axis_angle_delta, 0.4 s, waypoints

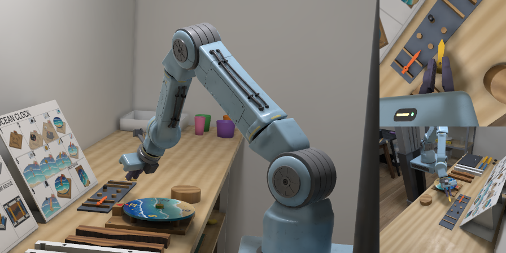R 522 -444 79, 49 -39 -78, -62 -78 0, 13. Base. Camera 118 1311 534, 14 -98 -17, -99 -15 5

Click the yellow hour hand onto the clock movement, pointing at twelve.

position: -5.2 8.0 0.4; rotation: -0.02 -0.07 1.00 24.9; gripper: 0.0
base: 0.0 0.0 0.0
